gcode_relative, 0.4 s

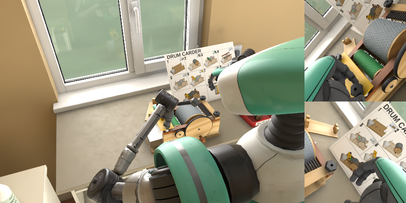R 597 -236 1013, -1 0 -100, 90 44 -1, 36, tips 15 22 125, 24 72 125, 6 73 125, -10 40 66, -21 39 60. L 475 74 994, 0 3 -100, -97 26 1, 12, tips 15 -29 124, 15 -66 125, 6 -45 63, -10 -43 56, -22 -41 51. Base. Camera -215 331 1655, 77 -22 -59, -31 -95 -5

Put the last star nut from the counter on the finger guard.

T1 G91 G1 X0.0 Y0.0 Z0.0 A0.0 B0.0 C0.0 S36.0
T2 G91 G1 X-0.1 Y0.2 Z-2.6 A0.0 B0.0 C0.0 S0.0
